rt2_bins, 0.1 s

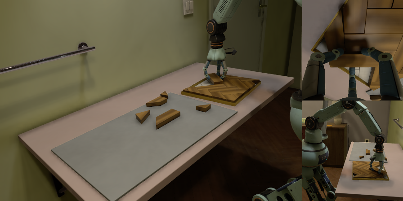R 543 25 41, -2 -1 -100, -66 75 1, 55, tips 0 -34 146, 29 17 147, -35 19 147. Base. Camera -490 783 478, 86 -32 -40, -38 -92 -9

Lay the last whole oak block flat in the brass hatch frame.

0 128 129 127 120 132 128 183 128 128 128 129 126 128 128 128 128 128 128 128
